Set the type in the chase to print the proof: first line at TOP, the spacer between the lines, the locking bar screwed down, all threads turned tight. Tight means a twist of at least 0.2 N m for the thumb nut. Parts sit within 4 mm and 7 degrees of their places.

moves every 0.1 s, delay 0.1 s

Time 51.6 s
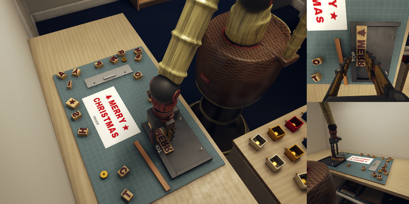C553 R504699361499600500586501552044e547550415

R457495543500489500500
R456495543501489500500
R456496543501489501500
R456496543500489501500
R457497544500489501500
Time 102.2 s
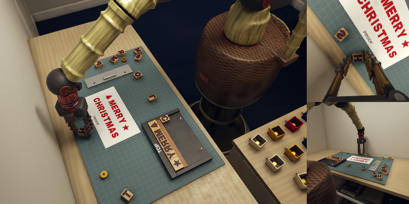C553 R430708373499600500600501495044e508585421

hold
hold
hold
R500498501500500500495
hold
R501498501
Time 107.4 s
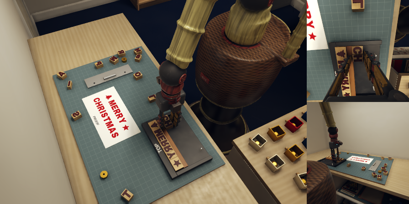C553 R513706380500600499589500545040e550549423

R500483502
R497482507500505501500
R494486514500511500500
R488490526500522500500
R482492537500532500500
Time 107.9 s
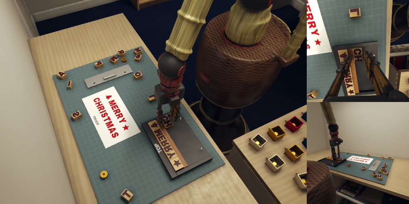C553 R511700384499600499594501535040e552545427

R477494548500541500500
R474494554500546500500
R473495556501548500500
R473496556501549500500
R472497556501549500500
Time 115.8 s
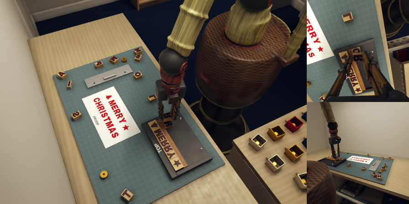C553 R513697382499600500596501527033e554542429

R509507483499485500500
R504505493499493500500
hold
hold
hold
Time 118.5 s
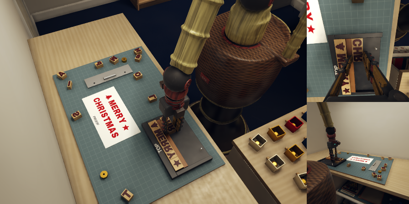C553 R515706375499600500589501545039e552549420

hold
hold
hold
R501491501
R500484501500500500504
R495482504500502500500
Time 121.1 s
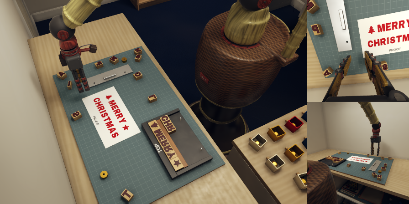C553 R420699425501600499532499405044e506570448

R461505521500521502500
R473505514500515501500
R484506509501509501500
R495504503
R500500500
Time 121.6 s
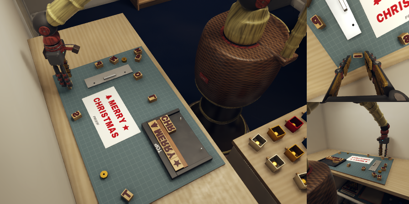C553 R404703434500600500503500400044e496583453

R502497499500500501500
hold
R501499500
R501501499
R502504499
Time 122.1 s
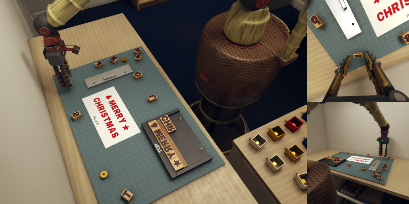C553 R404703434499600500503500400044e496584453

R503507499
R503509499
R502507499
R501504500
hold
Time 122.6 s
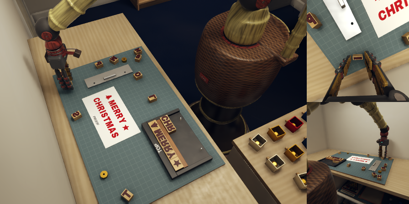C553 R405707433500600500503500400044e495586453

hold
R502497500500500500486
hold
hold
hold
hold
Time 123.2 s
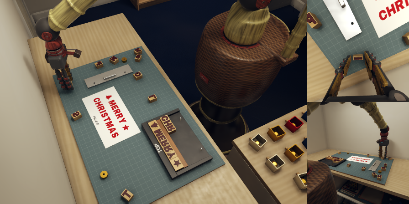C553 R405708434500600500503500400044e495587453

hold
hold
hold
R501498499500500500495
hold
hold
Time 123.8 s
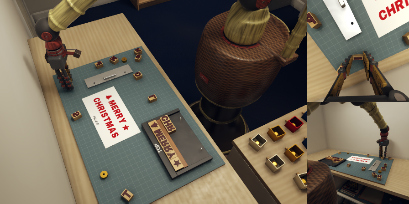C553 R404708434500600500503500400033e495587453

hold
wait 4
R502498500
R503497499
hold
hold
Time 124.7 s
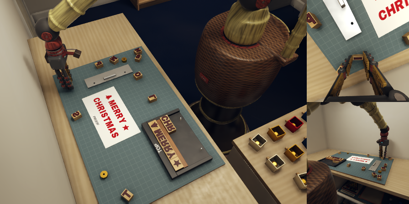C553 R405708433500600500503500400033e495587453

hold
hold
R501492500
R502485500
R502479500
R503479499
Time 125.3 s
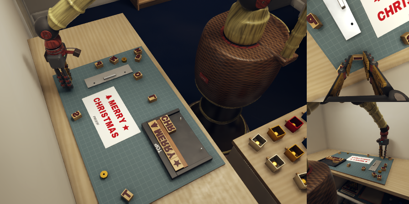C553 R405705433500600500503500400033e496585453

R507481497501497500500
R514486493501494500500
R525489486500488500500
R537490480500482500500
R547491474500477500500
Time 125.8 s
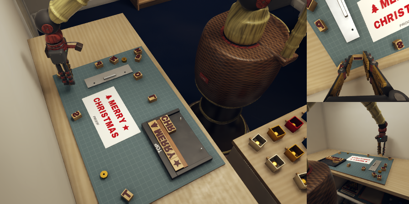C553 R410697430499600500512500401033e501576451

R553493471500474499500
R555494470500473499500
R554495470500473499500
R554495470500473499500
R554496470500472499500
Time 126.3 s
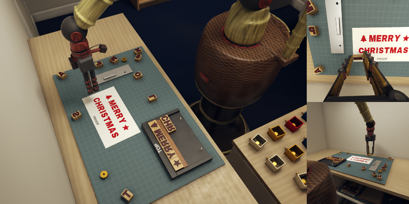C553 R437694416499600500555501417033e516560444

R555497470500472499500
R555497470500473499500
R554498471500473499500
R553498471499473499500
R554499471499473499500
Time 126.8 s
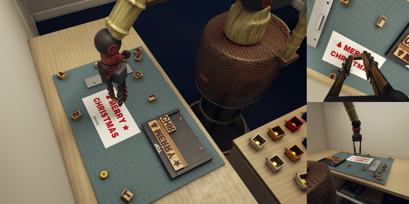C553 R463694401498600501586502450033e531551437

R554500471500473499500
R553501471500473499500
R553501471499473499500
R553502471499472499500
R553502472499473499500
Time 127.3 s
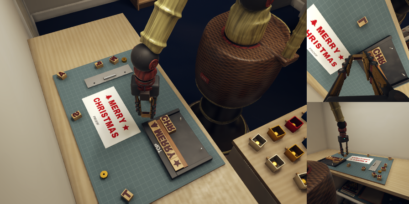C553 R494695384499600500600501502033e546546429

R548503474499476499500
R541504477500479499500
R529507484500485499500
R517507490499491499500
R507505497499496499500
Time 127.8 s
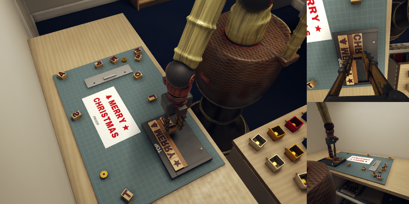C553 R517697371499600500591501542033e556545422

R502500500
hold
hold
hold
hold
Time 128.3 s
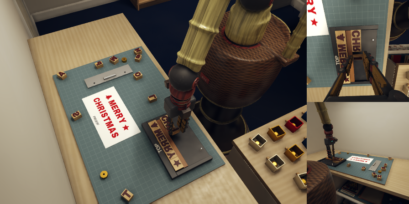C553 R519699370499600500589501545033e556546421

R499499502
R499499503
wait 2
R500498501
hold
R500501501
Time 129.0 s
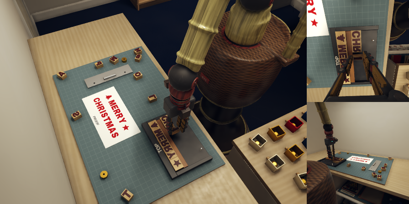C553 R519699370499600500589501545033e556546421

R500506501
R500510502
R500511501
R500509501
R500506502
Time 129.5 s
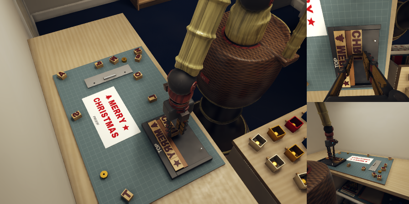C553 R518704370500600500589501545033e555548419

R499503502
hold
R499499501500500500510
R499499501500500500507
hold
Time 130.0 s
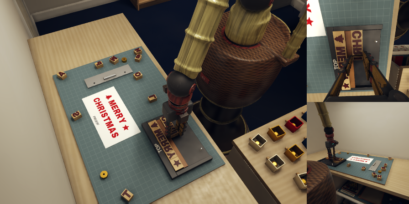C553 R518706370500600500589500545033e554550418

hold
R500498500
hold
hold
hold
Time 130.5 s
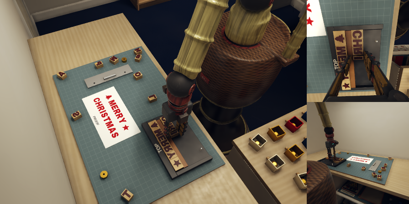C553 R518706370500600500589500545040e553550418

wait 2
R500492502
R499485502499500500504
R494483503
R488486505500499500500
R475489507501498500500
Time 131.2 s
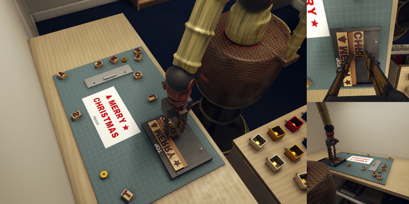C553 R516701371500600499589501545040e554547420

R461491509500498500500
R451494512500497500500
R445495515500497500500
R443494515500497501500
R443495515500497501500
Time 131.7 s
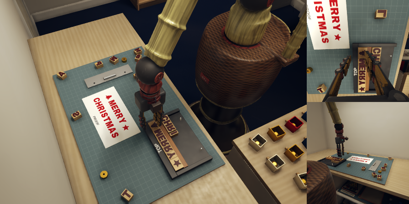C553 R493698376500600499587500550044e544549424

R443496514500497501500
R443498514500497501500
R443499515500497501500
R443499515500497501500
R443500515500497501500
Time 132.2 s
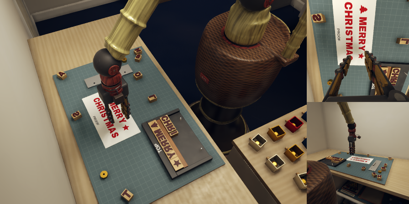C553 R462697383501600499584500555044e529557427

R443501515500497501500
R443502515500497501500
R444503514500497502500
R449505513500497502500
R457505511500497501500
